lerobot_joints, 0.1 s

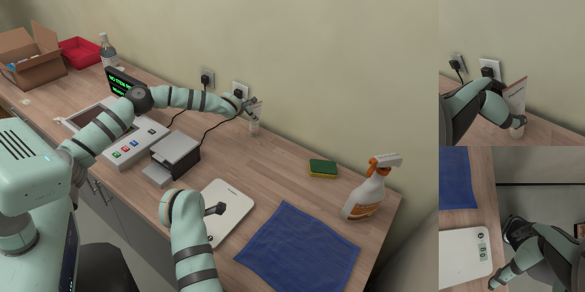R joints 102 46 -57 114 -109 112 -15, 407 10 133, 15 72 -68, -29 -63 -72, 81, tips 13 -11 103, 18 89 104, 3 90 105. L joints 110 66 -109 62 81 -63 151, 746 466 112, 67 -7 -74, -10 -99 0, 35, tips 13 -14 105, 18 -60 105, 4 -62 105. Torso joints 185. Camera 389 -363 780, 18 70 -69, 97 -25 0
{"right_j1.pos": 102.4, "right_j2.pos": 46.1, "right_j3.pos": -57.3, "right_j4.pos": 113.5, "right_j5.pos": -108.7, "right_j6.pos": 111.6, "right_j7.pos": -14.9, "right_grip.pos": 100, "right_thumb_x.pos": 12.7, "right_thumb_y.pos": -10.5, "right_thumb_z.pos": 103.2, "right_index_x.pos": 18.0, "right_index_y.pos": 89.0, "right_index_z.pos": 104.3, "right_middle_x.pos": 3.4, "right_middle_y.pos": 89.6, "right_middle_z.pos": 105.3, "left_j1.pos": 109.7, "left_j2.pos": 66.0, "left_j3.pos": -109.2, "left_j4.pos": 61.6, "left_j5.pos": 81.2, "left_j6.pos": -63.1, "left_j7.pos": 151.4, "left_grip.pos": 43, "left_thumb_x.pos": 12.9, "left_thumb_y.pos": -13.8, "left_thumb_z.pos": 104.6, "left_index_x.pos": 17.6, "left_index_y.pos": -60.5, "left_index_z.pos": 105.2, "left_middle_x.pos": 3.8, "left_middle_y.pos": -61.7, "left_middle_z.pos": 105.2, "t1.pos": 185.1}

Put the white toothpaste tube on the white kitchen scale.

{"right_j1.pos": 102.8, "right_j2.pos": 53.6, "right_j3.pos": -55.6, "right_j4.pos": 114.9, "right_j5.pos": -105.3, "right_j6.pos": 114.1, "right_j7.pos": -20.8, "right_grip.pos": 100, "right_thumb_x.pos": 12.6, "right_thumb_y.pos": -10.3, "right_thumb_z.pos": 103.3, "right_index_x.pos": 17.7, "right_index_y.pos": 88.7, "right_index_z.pos": 103.9, "right_middle_x.pos": 3.4, "right_middle_y.pos": 89.6, "right_middle_z.pos": 105.3, "left_j1.pos": 109.6, "left_j2.pos": 65.9, "left_j3.pos": -109.2, "left_j4.pos": 61.5, "left_j5.pos": 80.9, "left_j6.pos": -63.0, "left_j7.pos": 151.6, "left_grip.pos": 33, "left_thumb_x.pos": 12.9, "left_thumb_y.pos": -17.8, "left_thumb_z.pos": 104.6, "left_index_x.pos": 17.6, "left_index_y.pos": -55.4, "left_index_z.pos": 105.2, "left_middle_x.pos": 3.8, "left_middle_y.pos": -56.7, "left_middle_z.pos": 105.2, "t1.pos": 185.3}
